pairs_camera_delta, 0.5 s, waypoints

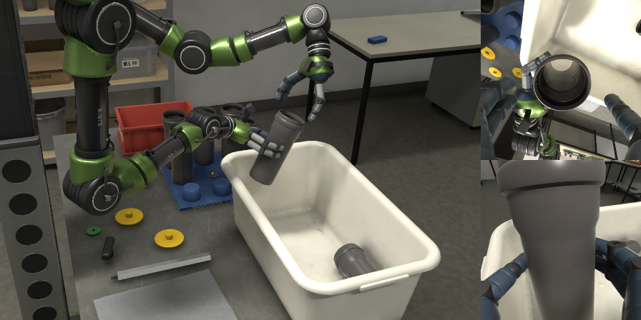R 100 -42 1528, 91 35 23, 8 40 -91, 68, tips 0 -43 145, 12 42 146, -12 42 147. L 155 -148 1488, -41 85 33, 60 53 -60, 105, tips 0 62 145, 12 -61 147, -12 -61 147. Base. Camera 1038, 4 -86 -50

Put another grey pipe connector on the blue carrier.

R: position x=-1 y=+0 z=+0 grip=-15 thumb thumb_x=+0 thumb_y=+28 thumb_z=-5 index index_x=+0 index_y=-24 index_z=-4 middle middle_x=+0 middle_y=-23 middle_z=-4 | L: position x=-22 y=+47 z=+18 grip=-6 thumb thumb_x=+0 thumb_y=-3 thumb_z=+0 index index_x=+0 index_y=+3 index_z=+0 middle middle_x=+0 middle_y=+3 middle_z=-1 | base forward=+0 left=+0 turn_left=+0.0
